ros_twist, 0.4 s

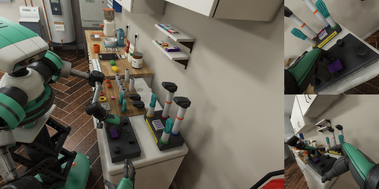R 516 -286 178, -35 82 -45, 71 55 45, 96, tips 15 -12 123, 21 106 124, 4 106 125, -13 107 122, -28 104 102. L 463 -3 95, 1 1 -100, -94 -33 -1, 40, tips 15 -20 124, 24 -75 125, 6 -75 125, -10 -43 56, -22 -42 51. Base. Camera 551 -626 857, 6 80 -60, 99 2 12

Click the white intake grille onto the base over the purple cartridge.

right_twist: {linear: {x: 0.000, y: 0.000, z: 0.000}, angular: {x: 0.00, y: 0.00, z: 0.00}}
right_gripper: {position: 0.096}
right_thumb: {thumb_x: 0.000, thumb_y: 0.000, thumb_z: 0.000}
right_index: {index_x: 0.000, index_y: 0.000, index_z: 0.000}
right_middle: {middle_x: 0.000, middle_y: 0.000, middle_z: 0.000}
right_ring: {ring_x: 0.000, ring_y: 0.000, ring_z: 0.000}
right_little: {little_x: 0.000, little_y: 0.000, little_z: 0.000}
left_twist: {linear: {x: -0.022, y: 0.062, z: 0.205}, angular: {x: 0.00, y: 0.00, z: -0.71}}
left_gripper: {position: 0.083}
left_thumb: {thumb_x: 0.000, thumb_y: 0.055, thumb_z: 0.000}
left_index: {index_x: 0.000, index_y: -0.056, index_z: 0.000}
left_middle: {middle_x: 0.000, middle_y: -0.058, middle_z: 0.000}
left_ring: {ring_x: 0.001, ring_y: 0.005, ring_z: 0.015}
left_little: {little_x: -0.001, little_y: 0.005, little_z: 0.010}
cmd_vel: {linear: {x: 0.000, y: 0.000}, angular: {z: 0.000}}
